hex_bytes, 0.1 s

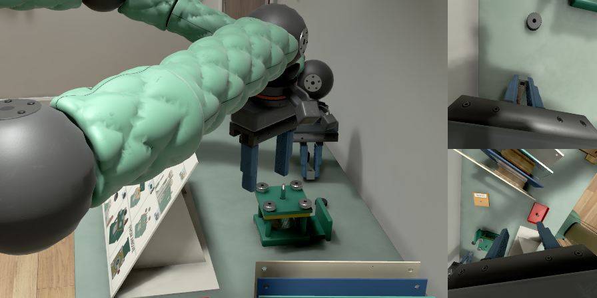R 73 533 939, 0 100 0, -72 0 -70, 58. L 213 822 1466, 2 97 -22, -100 0 -8, 17. Camera 845, 1 46 89, 100 -2 0

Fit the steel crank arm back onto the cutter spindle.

7FE7FE8008008007FF77E8B98337B478F7E09FDEF3
